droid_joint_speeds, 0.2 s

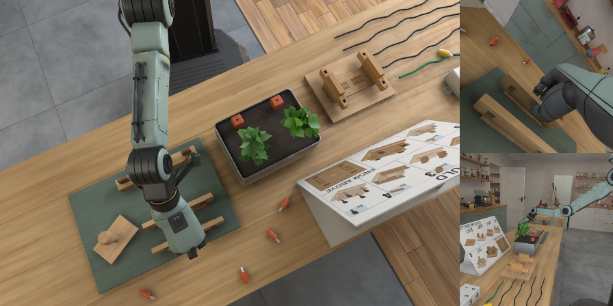R joints 13 45 44 11 -52 -35, 842 -132 60, 4 -17 -98, 97 25 0, 7, tips 20 45 147, 28 72 148, 4 71 147, -13 48 80. Torso joints 702. Camera 916 -11 904, -28 4 -96, 26 96 -4

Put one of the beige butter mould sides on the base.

[0.01, -0.13, 0.67, -0.07, -0.53, 0.12, 1.00, -0.001, 0.006, -0.001, 0.000, 0.000, 0.000, 0.000, 0.000, 0.000, 0.000, 0.000, 0.000, 0.000]
